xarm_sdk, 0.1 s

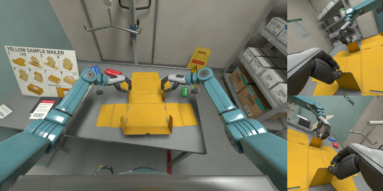R 556 -130 945, -2 40 -92, 58 75 32, 7, tips 21 41 122, 21 63 126, 4 63 125. L 553 97 944, -2 -40 -91, -58 75 -32, 7, tips 21 -41 121, 21 -63 125, 5 -63 126. Base. Head 0 52. Camera 113 0 1453, 62 0 -79, 0 -100 0
right.set_servo_cartesian([556.3, -129.9, 944.6, 160.9, -14.0, 147.4])
right.set_gripper_position(62)
right.move_thumb(21.2, 41.1, 121.5)
right.move_index(21.3, 62.9, 125.7)
right.move_middle(4.4, 63.4, 125.3)
left.set_servo_cartesian([552.5, 96.5, 944.3, -160.7, -14.2, -147.5])
left.set_gripper_position(58)
left.move_thumb(21.3, -41.4, 121.2)
left.move_index(21.0, -62.6, 124.9)
left.move_middle(4.6, -63.3, 125.7)
base.move(0.0, 0.0, 0.0)
head.move(-0.1, 52.1)

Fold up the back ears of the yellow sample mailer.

right.set_servo_cartesian([555.1, -109.1, 935.6, 163.6, -17.1, 148.7])
right.set_gripper_position(144)
right.move_thumb(17.2, 31.1, 124.5)
right.move_middle(4.4, 63.7, 125.3)
left.set_servo_cartesian([550.3, 74.7, 935.3, -163.3, -17.3, -148.3])
left.set_gripper_position(141)
left.move_thumb(17.3, -31.4, 124.2)
left.move_index(21.0, -62.7, 124.9)
left.move_middle(4.6, -63.1, 125.8)
base.move(0.1, -0.1, 0.0)
